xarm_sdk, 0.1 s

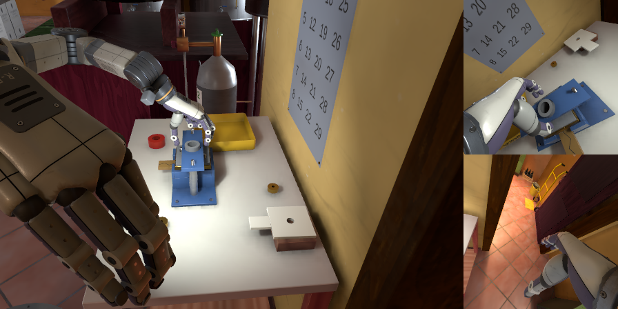R 624 -35 399, 0 0 -100, 100 0 0, 96, tips 15 -12 123, 21 106 124, 4 106 125, -13 107 122, -28 104 102. L 406 507 127, 2 1 -100, -88 -47 -2, 66, tips 15 -6 124, 23 -87 125, 6 -87 125, -10 -40 66, -21 -39 60. Base. Camera 785 -161 598, -30 77 -56, 92 38 3
right.set_servo_cartesian([623.8, -35.1, 398.6, -180.0, 0.0, 90.0])
right.set_gripper_position(850)
right.move_thumb(15.0, -12.0, 123.1)
right.move_index(21.1, 105.6, 124.2)
right.move_middle(4.0, 106.3, 125.3)
right.move_ring(-12.5, 106.7, 121.6)
right.move_little(-28.1, 104.4, 102.2)
left.set_servo_cartesian([406.5, 507.1, 126.9, -178.7, -0.2, -61.8])
left.set_gripper_position(581)
left.move_thumb(14.6, -6.2, 124.2)
left.move_index(23.2, -86.5, 125.3)
left.move_middle(6.4, -87.2, 125.2)
left.move_ring(-9.8, -40.1, 65.9)
left.move_little(-21.2, -38.9, 59.6)
base.move(0.0, 0.0, 0.0)

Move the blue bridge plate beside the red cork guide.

left.set_servo_cartesian([406.5, 507.1, 120.9, -178.7, -0.1, -61.8])
left.set_gripper_position(582)
left.move_thumb(14.7, -7.1, 124.2)
left.move_index(23.2, -86.7, 125.3)
left.move_middle(6.4, -87.5, 125.6)
left.move_ring(-9.9, -40.0, 65.8)
left.move_little(-21.0, -38.9, 59.6)
base.move(0.1, 0.0, 0.0)
